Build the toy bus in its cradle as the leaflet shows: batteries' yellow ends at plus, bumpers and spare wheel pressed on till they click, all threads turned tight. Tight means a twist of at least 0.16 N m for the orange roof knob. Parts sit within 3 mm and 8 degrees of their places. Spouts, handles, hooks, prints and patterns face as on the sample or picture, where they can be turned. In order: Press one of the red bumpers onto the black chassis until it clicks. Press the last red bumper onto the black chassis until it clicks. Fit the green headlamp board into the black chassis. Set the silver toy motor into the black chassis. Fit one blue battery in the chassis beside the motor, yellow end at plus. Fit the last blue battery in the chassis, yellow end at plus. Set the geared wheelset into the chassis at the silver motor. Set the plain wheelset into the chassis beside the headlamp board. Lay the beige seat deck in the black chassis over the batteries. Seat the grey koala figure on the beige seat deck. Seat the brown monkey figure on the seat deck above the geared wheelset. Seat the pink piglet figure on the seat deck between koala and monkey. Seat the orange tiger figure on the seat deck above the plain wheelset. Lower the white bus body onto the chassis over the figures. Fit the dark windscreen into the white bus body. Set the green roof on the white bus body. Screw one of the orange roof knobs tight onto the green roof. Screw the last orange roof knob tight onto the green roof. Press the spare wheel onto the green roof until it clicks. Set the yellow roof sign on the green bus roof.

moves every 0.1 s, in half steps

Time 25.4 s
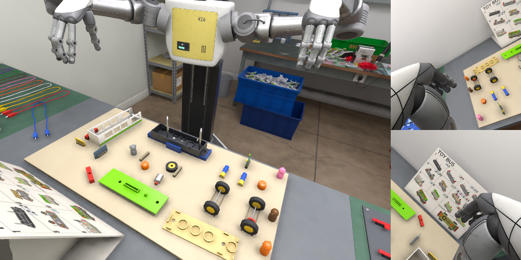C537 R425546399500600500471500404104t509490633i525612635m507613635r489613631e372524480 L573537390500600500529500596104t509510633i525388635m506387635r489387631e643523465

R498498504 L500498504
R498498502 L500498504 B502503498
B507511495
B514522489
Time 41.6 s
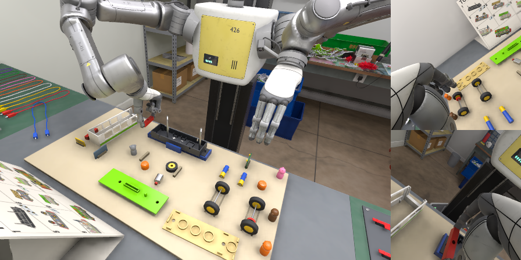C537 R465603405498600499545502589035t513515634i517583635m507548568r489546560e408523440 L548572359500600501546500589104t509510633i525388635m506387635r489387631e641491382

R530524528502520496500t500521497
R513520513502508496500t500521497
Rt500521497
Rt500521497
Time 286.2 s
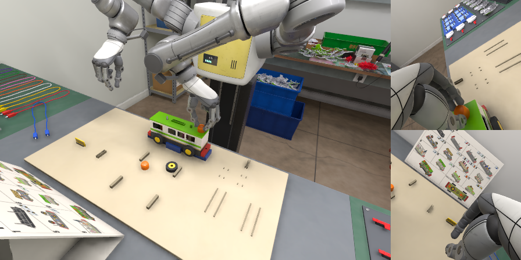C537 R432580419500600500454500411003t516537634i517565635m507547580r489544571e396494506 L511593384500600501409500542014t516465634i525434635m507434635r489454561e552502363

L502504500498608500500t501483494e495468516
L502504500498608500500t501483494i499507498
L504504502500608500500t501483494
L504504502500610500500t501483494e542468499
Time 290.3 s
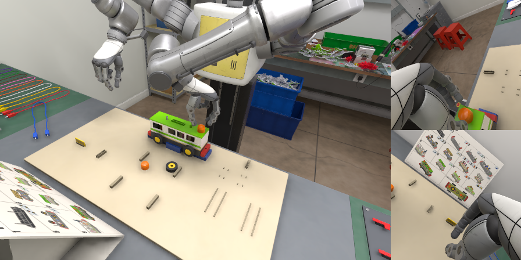C537 R432580419500600500454500411003t516537634i517565635m507547580r489544571e396494506 L511589384500600500411500454032t515473634i526426635m507425635r489457571e560503360

L502504500500386502500
L502512500500386502500e587516479
L504514500500390502500e589510484
L502514498500412502500e575510489
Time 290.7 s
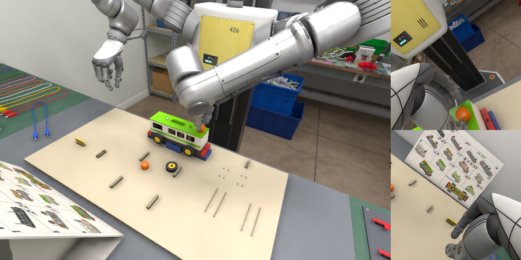C537 R432580419500600500454500411003t516537634i517565635m507547580r489544571e396494506 L511591384501600500475500403032t515473634i526426635m507425635r489457571e577506356

L502512498500438504500e554508495
L500508500500466504500
L502504500500488502500
hold
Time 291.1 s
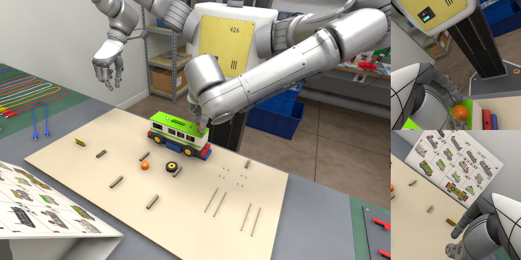C537 R432580419500600500454500411003t516537634i517565635m507547580r489544571e396494506 L511593384500600500504500400032t515473634i526426635m507425635r489457571e585507355

hold
L500498502i500501500m500502500
Lt501496500i500504500m500505500
Lm500505500
Li500504500m500505500
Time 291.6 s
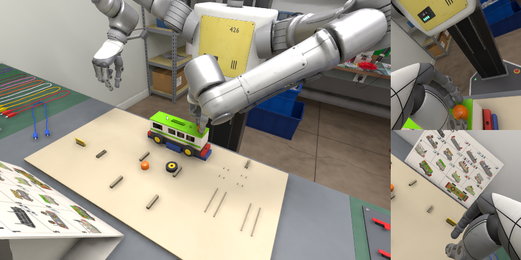C537 R432580419500600500454500411003t516537634i517565635m507547580r489544571e396494506 L511593384500600500504500400027t515472634i526428635m507428635r489457571e585507355

Lt500497500i500504500m500505500
L502498500500502500500i500504500m500505500
L502498500500518500500t500497500i500504500m500501499
L502498502500540500500t500501500i500505500m500500499
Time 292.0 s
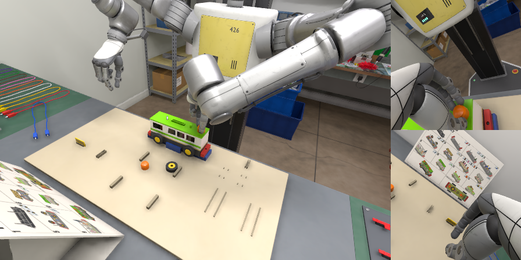C537 R432580419500600500454500411003t516537634i517565635m507547580r489544571e396494506 L511593384500600500501500400020t515469634i526432635m507433636r489457571e583507355

L502500502500568500500t500497500i499502500m500503499
L500500502500590500500t501488497i499505498m500508498r500500498
L500500502498600500500t502478493i498509496m500511496r500500497e409496516
L500500502498602500500t502476492i498511496m499511495r500500497
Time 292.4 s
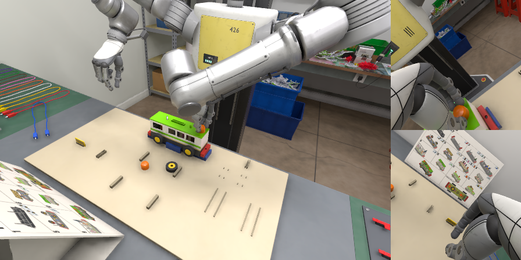C537 R432580419500600500454500411003t516537634i517565635m507547580r489544571e396494506 L511593384499600501441500419017t516467634i526434635m507434635r489457569e568507357

L502500502498602498500t502477492i498511496m499512495r500500497
L502500502498602498500t502477492r500500497e429484526
L502500502498602498500t502478492r500500497
L502502502498604500500t502478492r500499497
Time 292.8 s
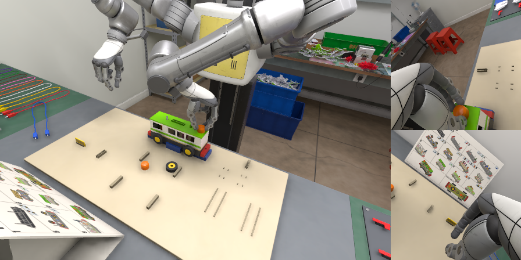C537 R432580419500600500454500411003t516537634i517565635m507547580r489544571e396494506 L511593384500600501404500473016t516467634i526434635m506435635r489457566e555504362

L502502502500604500500t502478492r500499497
L502502504500602500500t501478492r500499497e475472522
L502502504498602500500t501478492r500499497
L502502502498604500500t501478492
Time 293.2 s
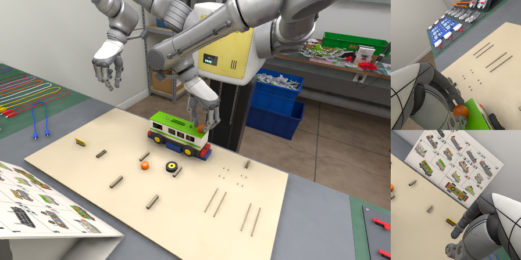C537 R432580419500600500454500411003t516537634i517565635m507547580r489544571e396494506 L511593384500600500417500556016t516466633i526434635m506435635r489455562e551497366

L502502502500602500500t501478492r500499499
L502502502500602500500t501478492r500498499e526468504
L504502502500602500500t501478492
L504502504500604502500t501478492
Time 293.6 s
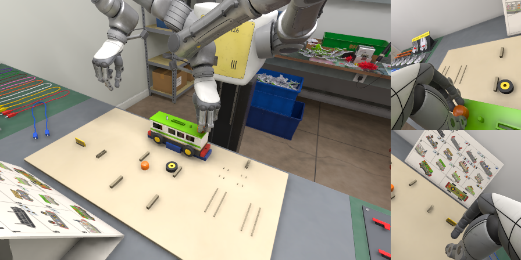C537 R432580419500600500454500411003t516537634i517565635m507547580r489544571e396494506 L511593384501600500479500598016t516466633i526434635m506435635r489453560e556491367

L504502504500604502500t501478492e575480489
L504502502500602500500t501478492
L504502502500602500500t501478492e601488488
L504502502502602502500t501478492
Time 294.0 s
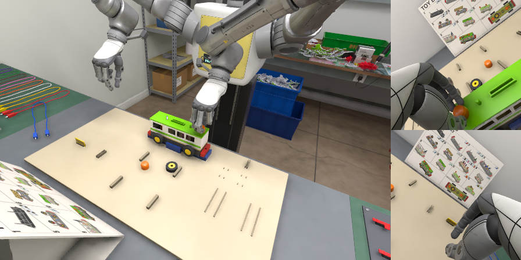C537 R432580419500600500454500411003t516537634i517565635m507547580r489544571e396494506 L511593384501600499553500585016t516467633i526434635m506435635r489453560e575486365

L504502502502602502500t501478492e604488502
L506502502502600502500t501478493
L504502502500580502500t500478493
L504502502502556502500t500478493
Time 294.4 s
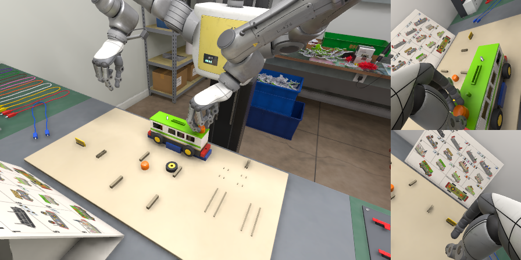C537 R432580419500600500454500411003t516537634i517565635m507547580r489544571e396494506 L511593384500600499595500531016t516467634i526434635m506435635r489453560e591482367

L504502502502528500500t500478492
Lt500478492
L504502502502502500500t500478492
Lt500478493
